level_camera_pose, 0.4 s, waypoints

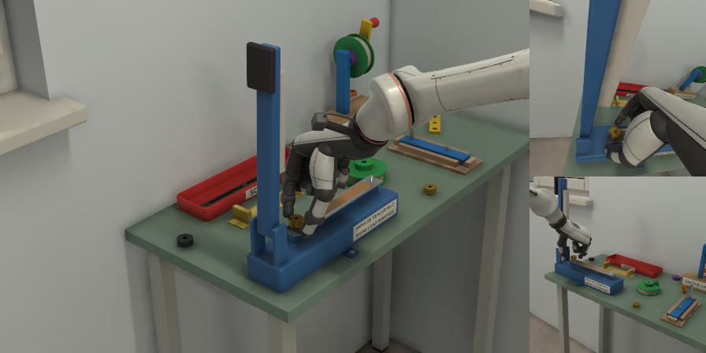R 29 734 1258, -31 94 -13, -39 0 92, 29, tips 21 31 177, 22 100 178, 9 63 94, -14 59 84, -31 57 76. Camera 831, -2 46 89, 100 4 0
R507684564469594487461500592029t500500500i500500500m500500500r500500500l500500500

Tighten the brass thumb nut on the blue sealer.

R507683565474594479439500579058t500481500i500520500m499499511r500499508l501499506
